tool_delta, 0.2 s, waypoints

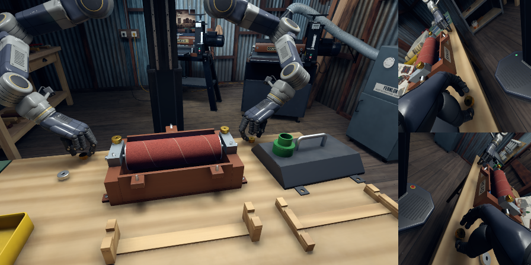R -370 369 547, 0 100 0, 100 0 8, 34, tips 15 22 125, 24 71 126, 6 71 125, -10 40 66, -21 39 59. L 191 369 649, 0 100 0, 96 0 28, 35, tips 15 -22 124, 24 -72 125, 6 -71 125, -10 -40 66, -22 -39 59. Base. Camera 397, 0 48 88, 100 0 0

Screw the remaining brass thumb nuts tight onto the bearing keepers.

R500501511500500500489t500506500i500494500m500495500r500500500l500500500 L500499510500500500492t500497500i499504500m500504500r500500500l500500500
